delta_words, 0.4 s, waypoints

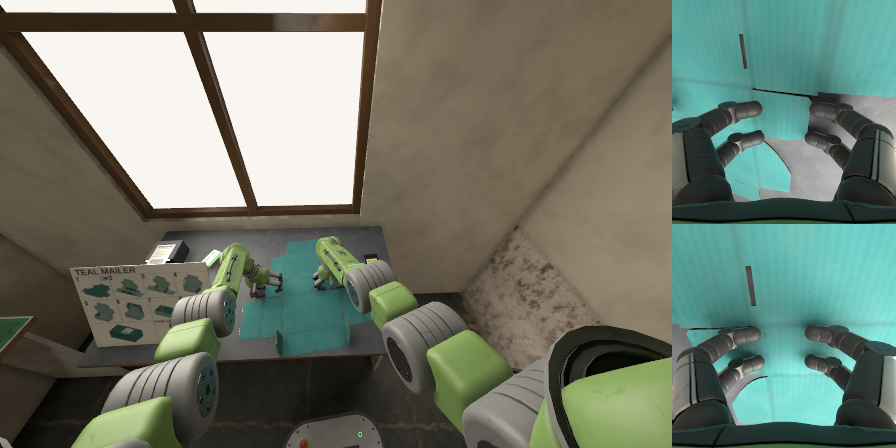R -22 863 498, 0 100 1, -99 0 -16, 43, tips 18 -30 131, 18 29 130, -18 31 130, -18 -30 131. L -264 852 468, 30 95 4, -94 30 -13, 47, tips 18 33 132, 18 -30 130, -18 -30 131, -18 32 131. Base. Camera 864, 0 70 71, 100 0 0

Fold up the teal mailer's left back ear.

R right 2 down 9 near 5 tipaway 0 open 8t500499501i500507503m500502502r500498502 L right 7 up 6 away 1 tipright 2 close 16t500491497i500501500m500500499r500494498 B500500500
